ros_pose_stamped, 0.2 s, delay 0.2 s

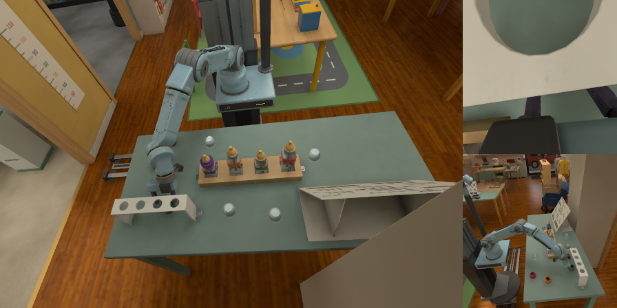R 751 -245 41, 50 0 -87, -1 -100 0, 59. Base. Camera 1086 75 806, -56 -10 -82, 2 99 -13
pose: {position: {x: 0.7507, y: -0.2446, z: 0.0415}, orientation: {x: 0.966, y: -0.004, z: 0.258, w: 0.001}}
gripper: {position: 0.0592}
base: {forward: 0.0000, left: 0.0000, turn_left: 0.000}

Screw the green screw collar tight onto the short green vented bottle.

pose: {position: {x: 0.7649, y: -0.2476, z: 0.0187}, orientation: {x: 0.966, y: -0.004, z: 0.259, w: 0.001}}
